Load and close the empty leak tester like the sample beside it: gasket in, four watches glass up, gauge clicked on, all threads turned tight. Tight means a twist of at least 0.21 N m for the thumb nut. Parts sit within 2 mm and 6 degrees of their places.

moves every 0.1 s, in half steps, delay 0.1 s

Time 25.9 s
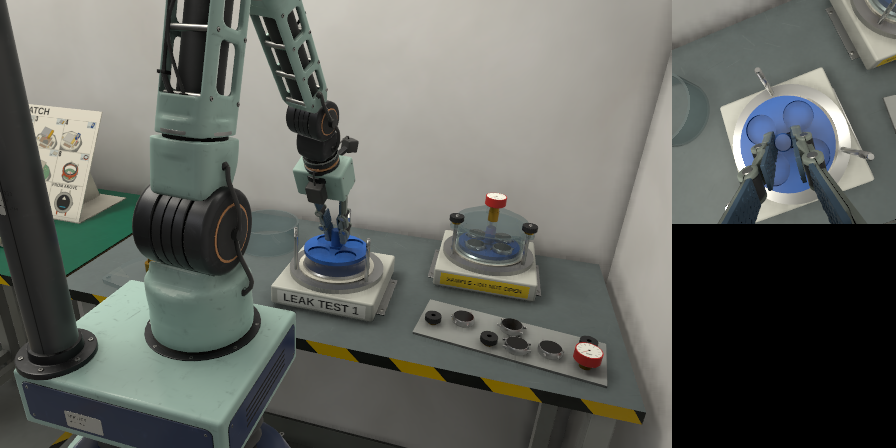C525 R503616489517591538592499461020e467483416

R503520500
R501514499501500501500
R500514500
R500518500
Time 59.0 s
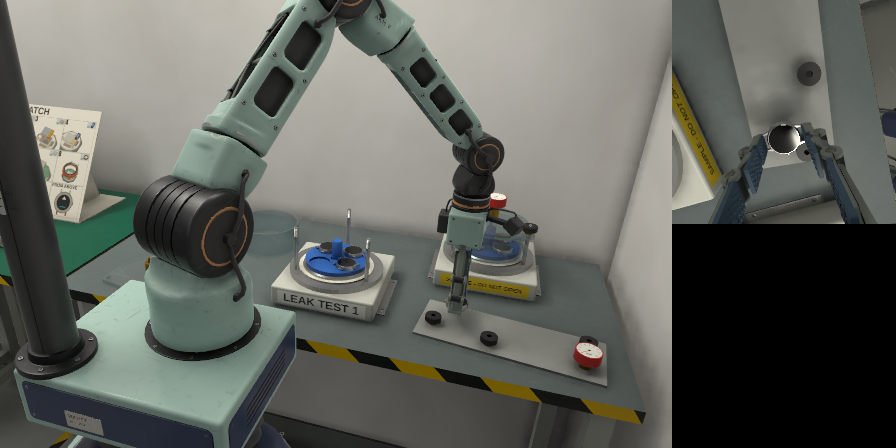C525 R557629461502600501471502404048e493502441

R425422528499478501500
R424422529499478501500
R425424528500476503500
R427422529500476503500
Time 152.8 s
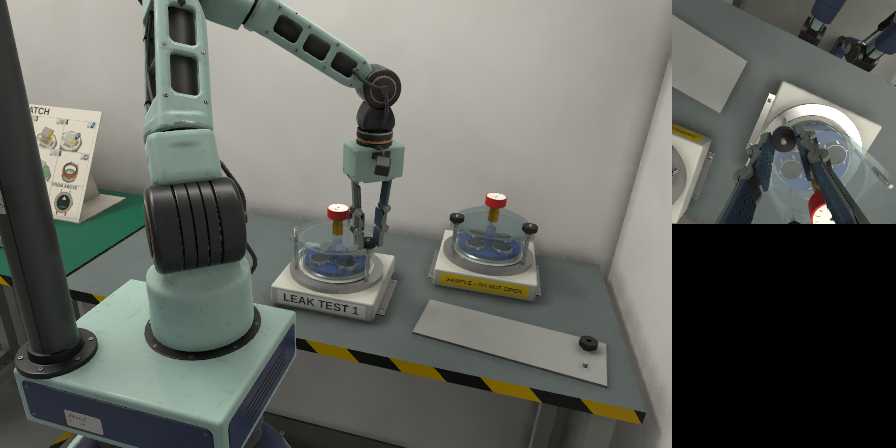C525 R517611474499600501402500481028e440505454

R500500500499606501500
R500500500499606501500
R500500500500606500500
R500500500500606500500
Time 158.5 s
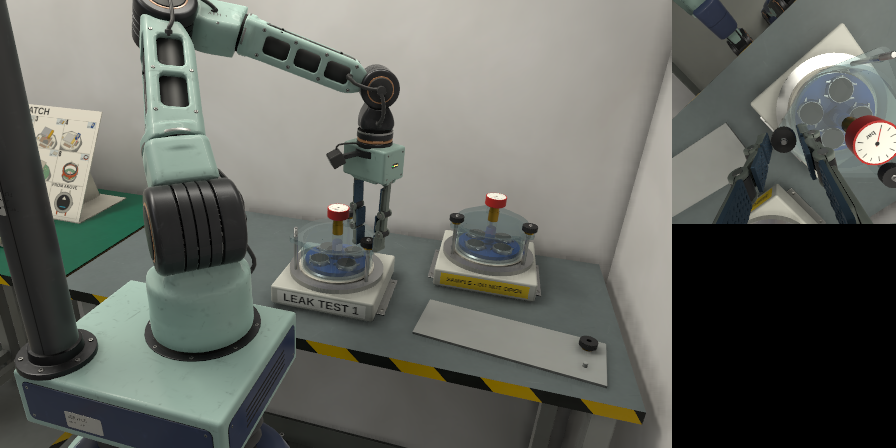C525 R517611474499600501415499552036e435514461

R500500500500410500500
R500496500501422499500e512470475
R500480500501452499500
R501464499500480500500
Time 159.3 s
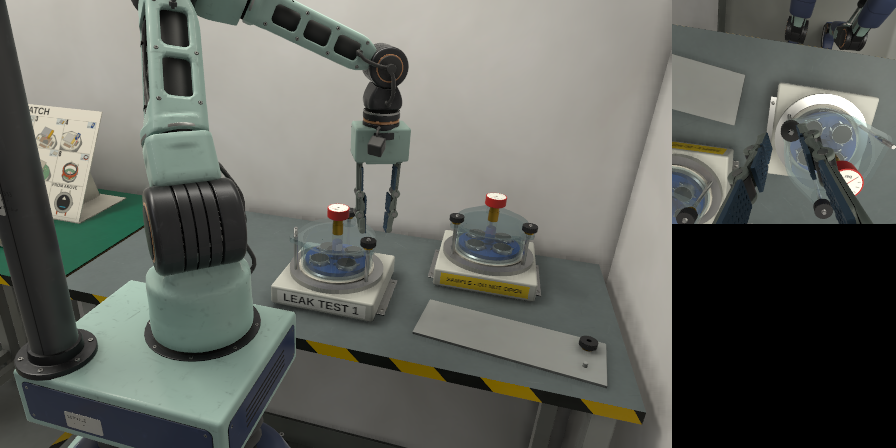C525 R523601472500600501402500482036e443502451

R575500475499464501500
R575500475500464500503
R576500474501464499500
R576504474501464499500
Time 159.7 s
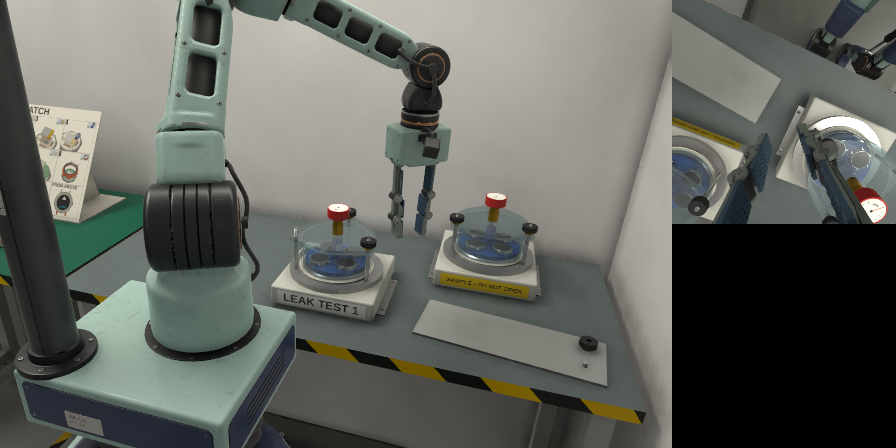C525 R539601466499600501410500456039e459501452

R573508473500464497500e565508506
R573510473500464497500e563512507
R572514475501464499500e566516504
R572518475501464499500e568518500
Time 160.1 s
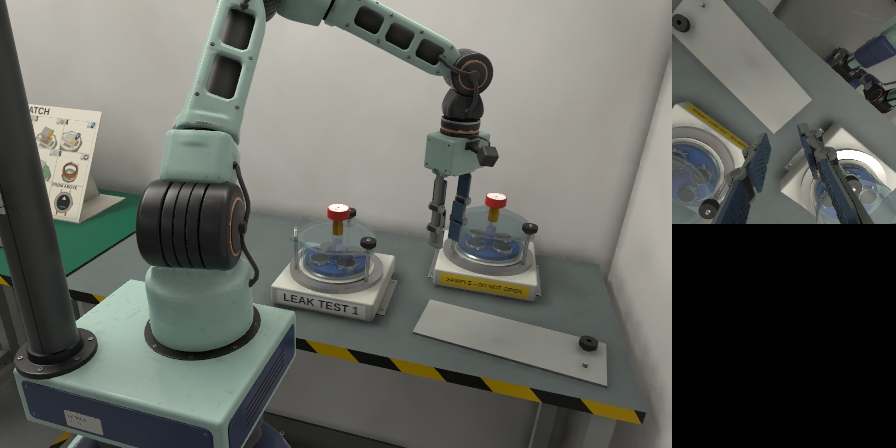C525 R555603460500600501425500433039e473504453

R570522476501464499500
R570526476500462497500
R569530475500462497500
R568534476500464500503
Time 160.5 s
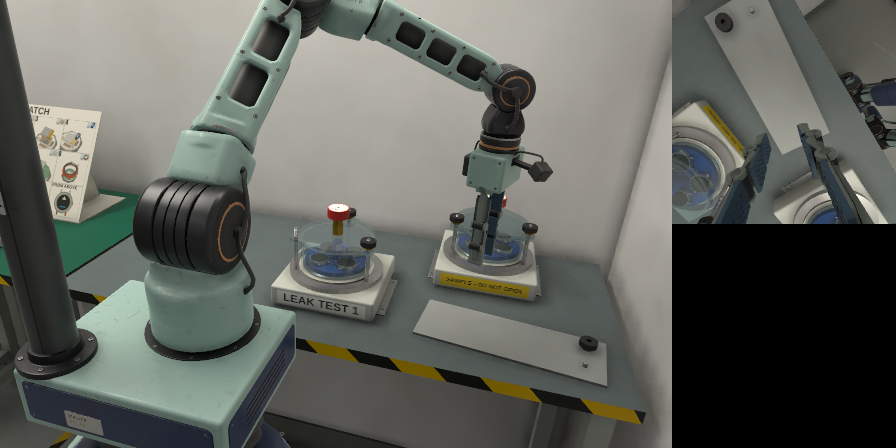C525 R571608455500600501447501415039e488508452

R568536476500464500500
R568538476500464497500
R566536477500464497500
R566536477501464499500
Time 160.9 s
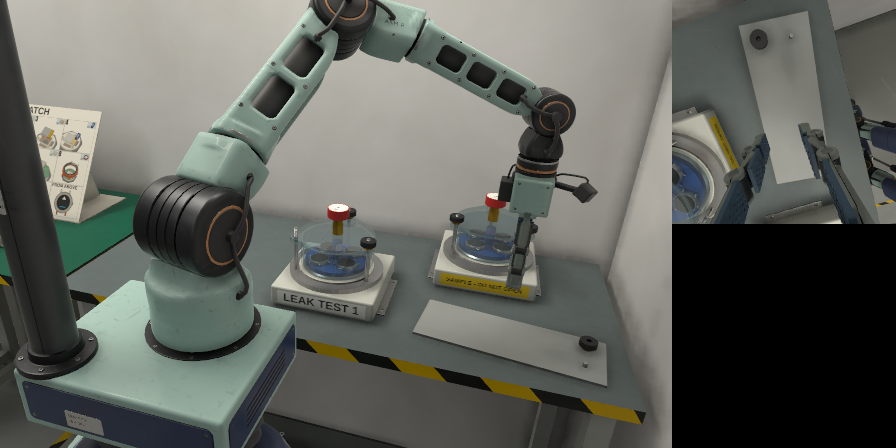C525 R585616450500600500472500404042e503516450

R566536477501464499500e562542484
R568536476501464499500
R566538477501464499500
R566538477501464499500
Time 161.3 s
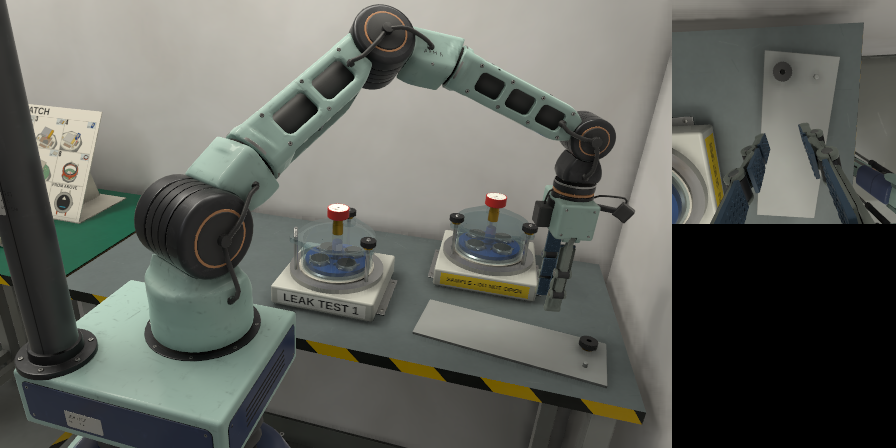C525 R600624445500600500499500400042e517526445

R566536477500464497500
R563534477500466497500
R552528482501472499500
R539522486501480499500
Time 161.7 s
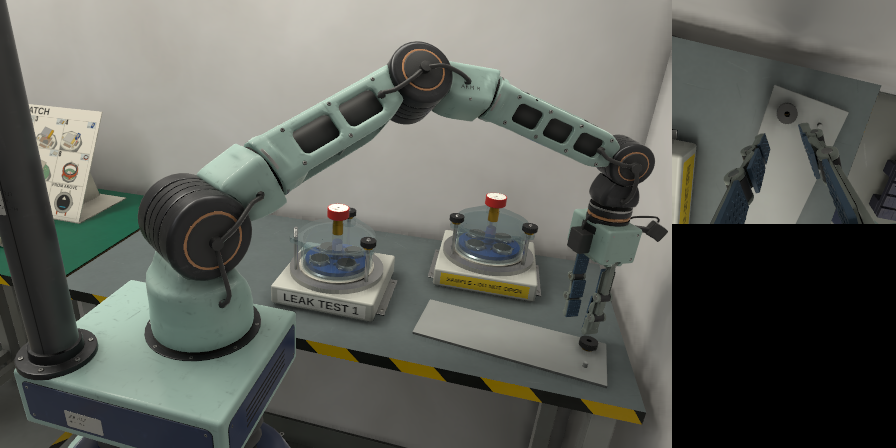C525 R613631440500600500524500403042e529537438

R522512494500490497500
hold
R500500500501500499500
hold
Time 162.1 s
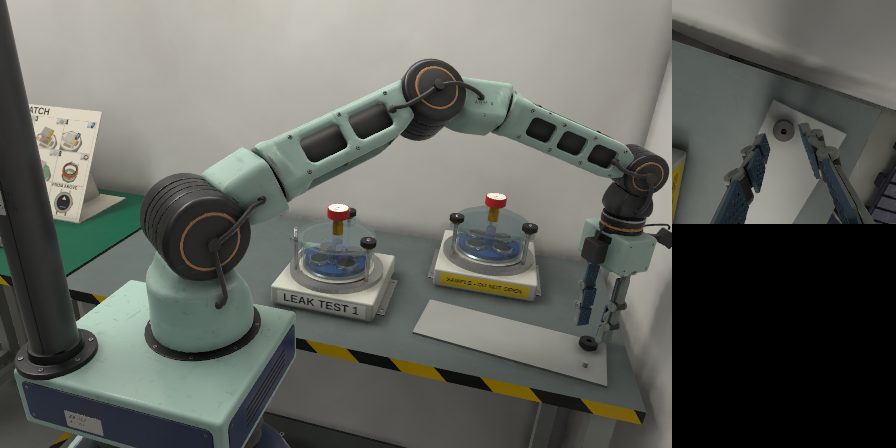C525 R616633439501600501528500404042e531540436

hold
R501514501
R501530501
R500536500
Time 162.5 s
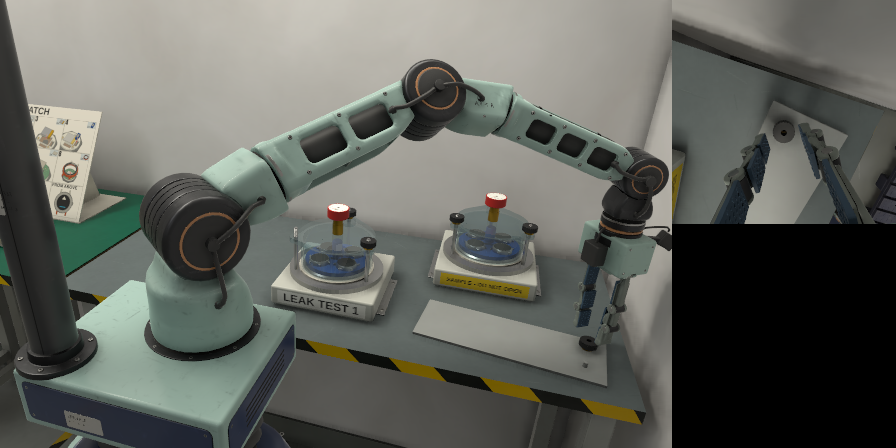C525 R616636439501600501528500404042e532541436

R500530500
R500518500
R501510501
hold
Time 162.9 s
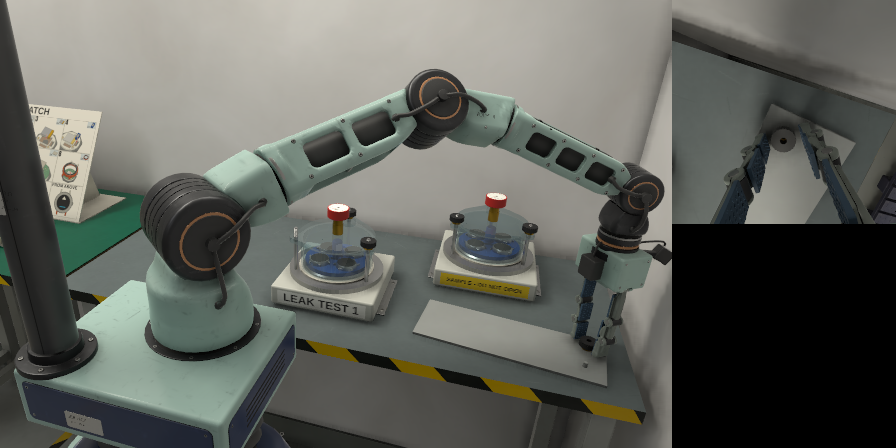C525 R616640439501600501528500404042e532543436

hold
R500498500500500500476
hold
hold
hold
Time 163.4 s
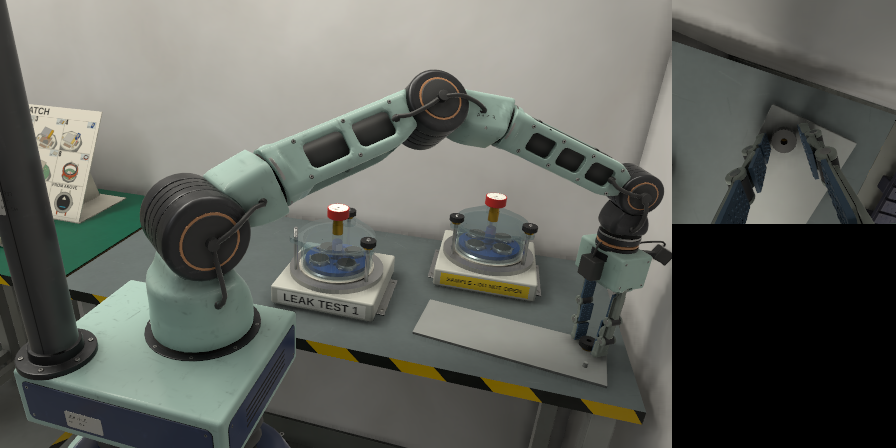C525 R616640439501600501528500404030e532543436

hold
hold
hold
hold
R493484501500496500500
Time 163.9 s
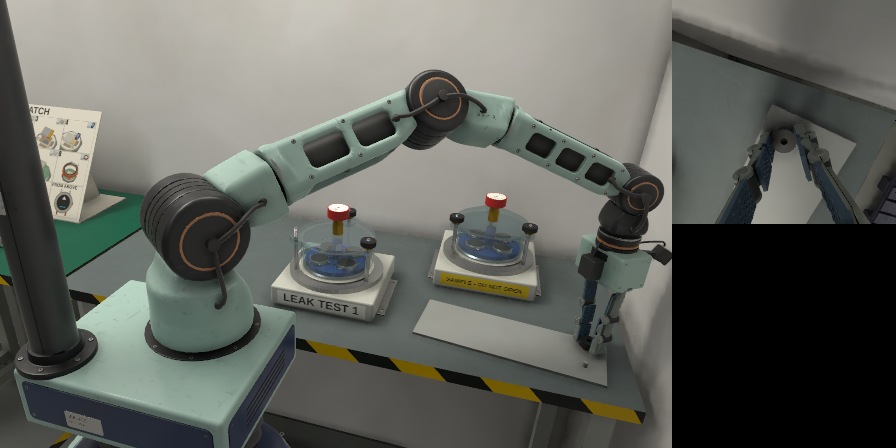C525 R616640439501600501528500404028e532543436

R483466505500492500500
R461456514500482500500e465452524
R438458521499472501500e449436530
R424456526499466501500e439424526
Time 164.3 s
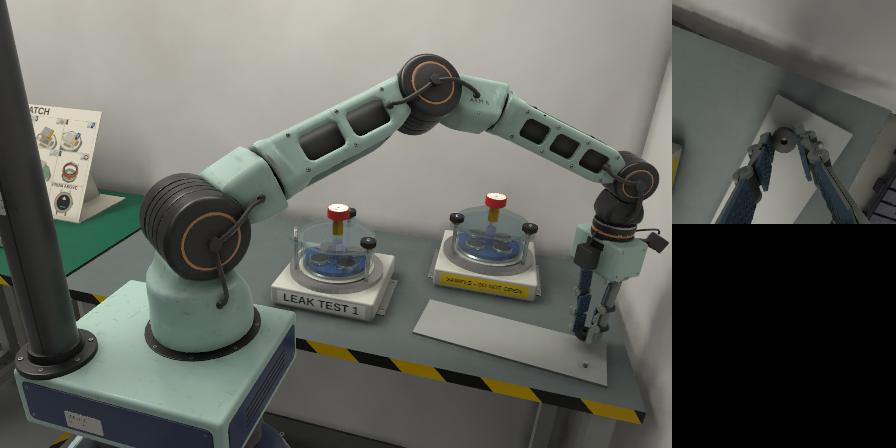C525 R610633441501600501538501407028e525533440

R420454528499462501500e435424518
R420454528499462501500e434430511
R421454526499462501500e435434506
R420454528499462501500
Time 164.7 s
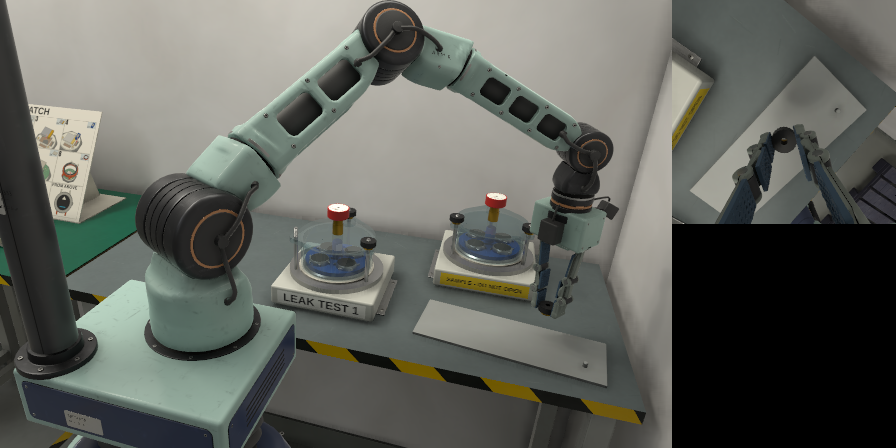C525 R591623448502600501565500424028e510516443

R420454528500462503500
R420454528500462503500
R421454526499462501500
R420452528499462501500
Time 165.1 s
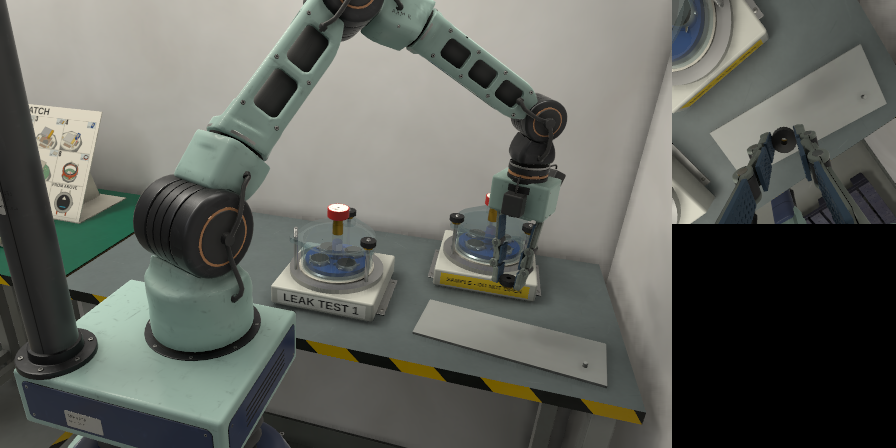C525 R575614453501600501582500442028e496503440

R418452529499462501500
R420454528500462503500
R421456526500462503500
R420460528499462501500
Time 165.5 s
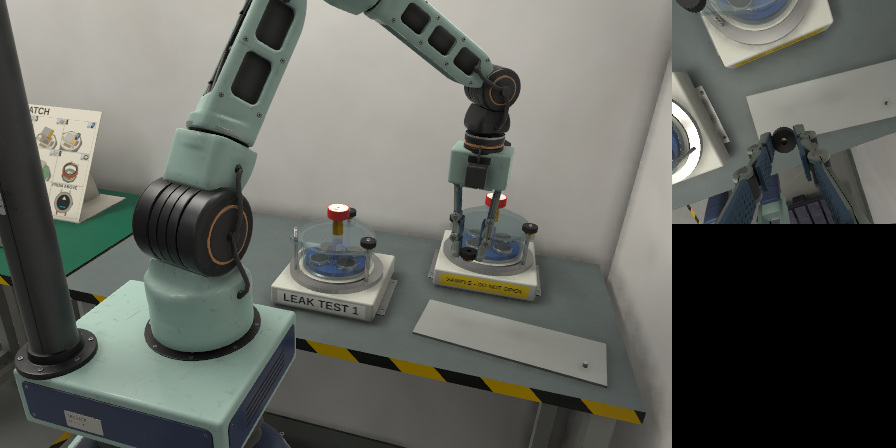C525 R558604459501600502595499468028e482492432

R415462529499462501500
R415466529499462501500
R417470528499462501500
R415476529500462503500
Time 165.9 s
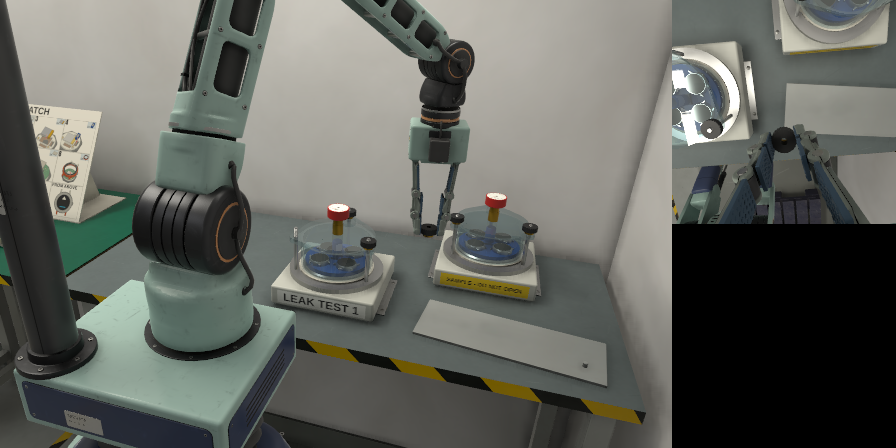C525 R537596466501600501600499500028e472486423

R414480530500462503500
R412484532500462503500
R411488530499464501500
R408494530500464500500
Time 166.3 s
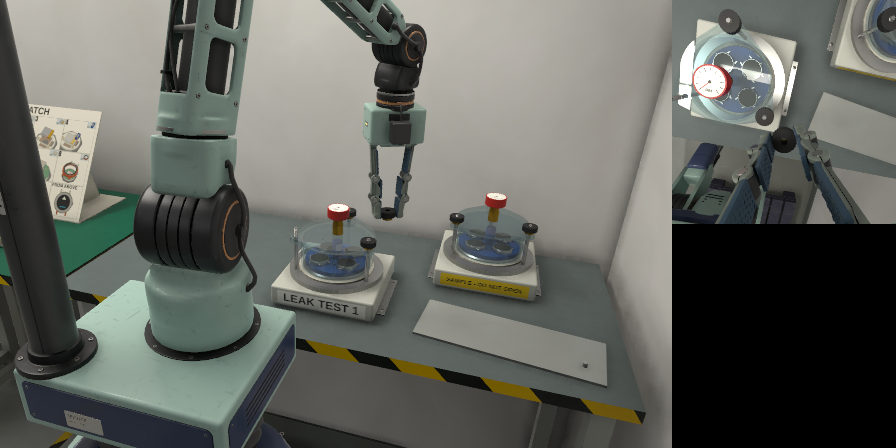C525 R521592472501600501597499525028e466483415

R408496530501462501500
R411498530500462503500
R409500531500462503500
R409504531500462500500
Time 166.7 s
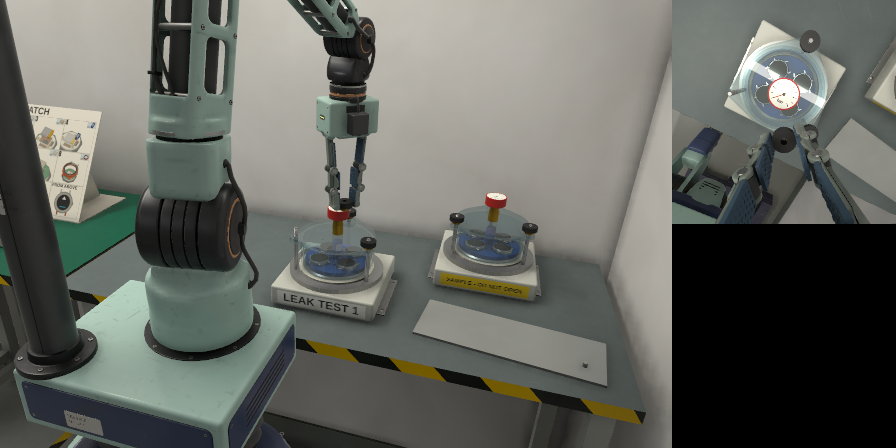C525 R498592480500600501584499554028e462482411

R415508529500462500500
R432524524501462501500
R453540516500464503500
R473544509500472503500
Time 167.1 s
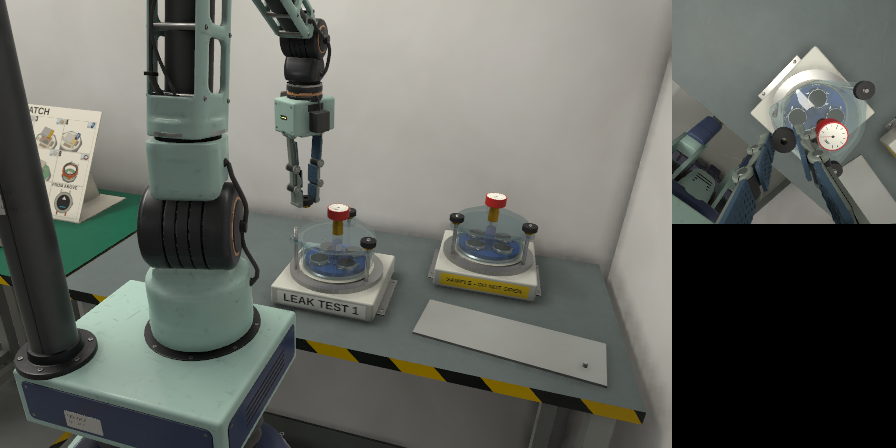C525 R484595484501600501568499573028e460482413

R490536504501476501500
R499520501501460501500
R500506500501438499500
R500500500501422499500
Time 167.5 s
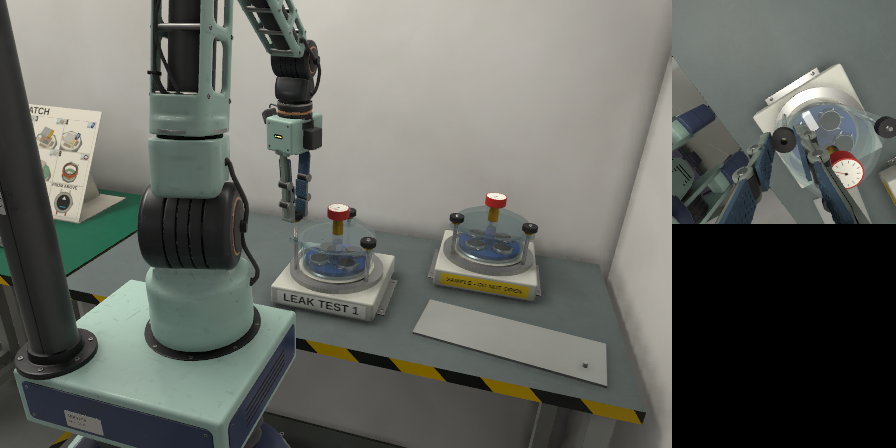C525 R482602485500600501545499589028e460483416

R501500499500414500500
R500498500500412500500e496500501
R500498500500412500500
R500500500500412500500
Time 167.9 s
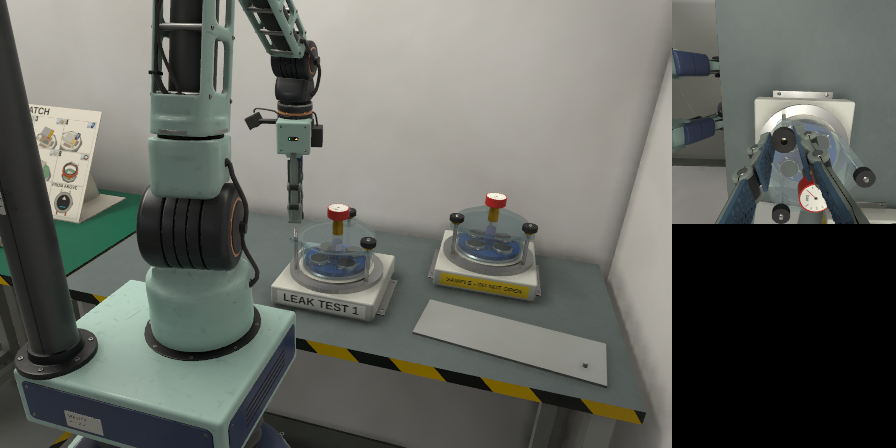C525 R482601485500600501483499599028e460483416

R501500501500412500500
R500500500500412500500
R499500499500416500500
R500500500500434500500
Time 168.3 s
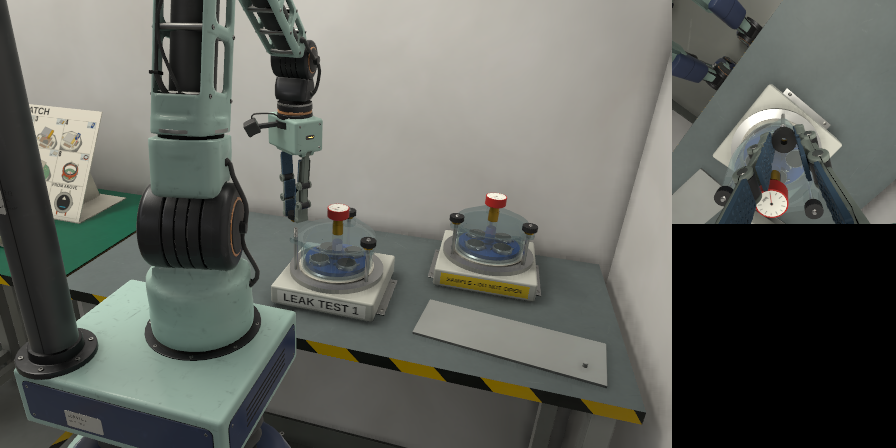C525 R482601485500600501426500567028e461483416

R500500500500456500500
R500500500500478500500
hold
hold
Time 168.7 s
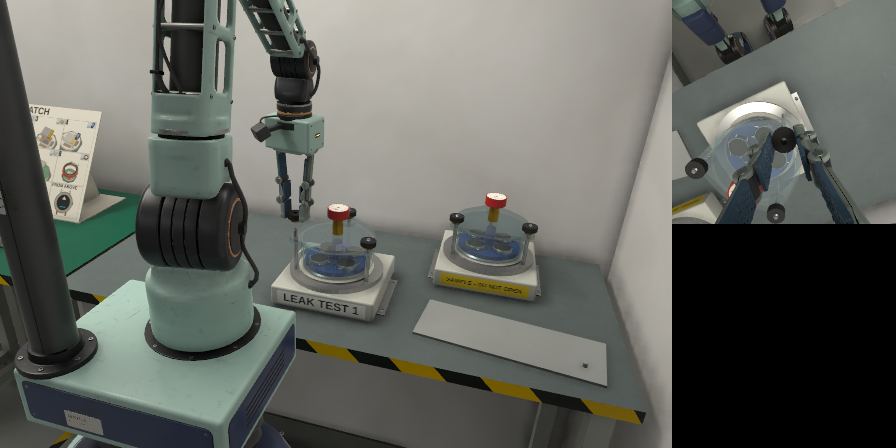C525 R482602485500600501410500544028e461483416

R500510500
R500520497
R501520499
R501514499
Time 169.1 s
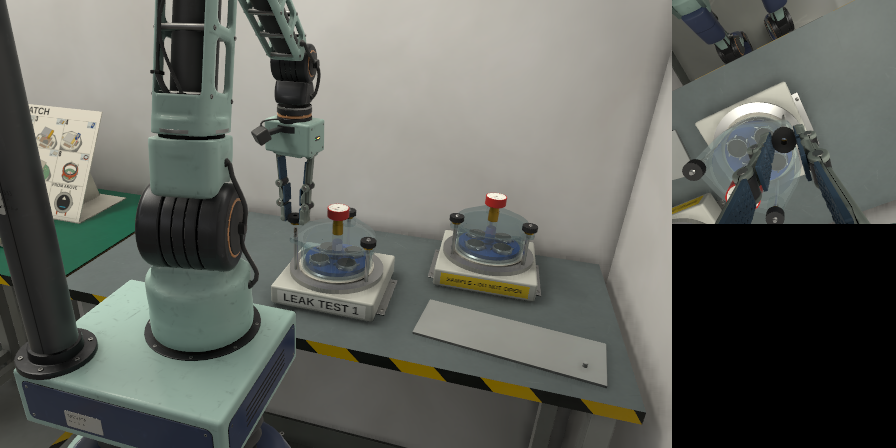C525 R482604485500600501410500544028e462483417

R500514500
R500516500
R500518500
R500518500
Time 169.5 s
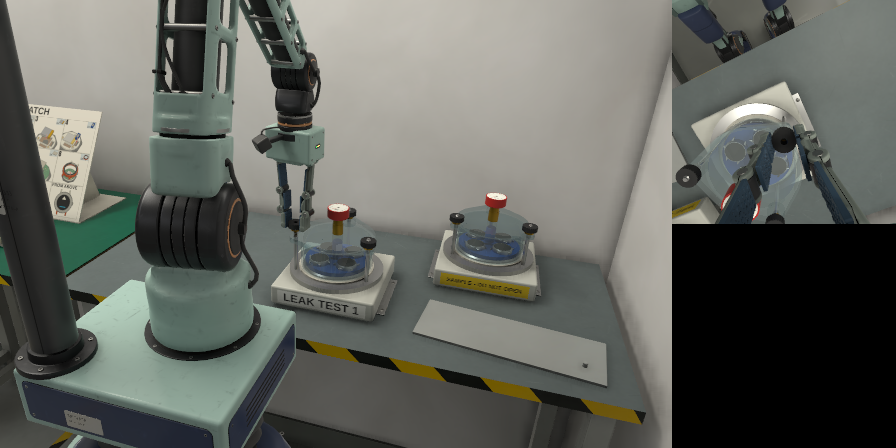C525 R482608485500600501410500544028e462484420

R500512500
hold
hold
R500502500500530500500
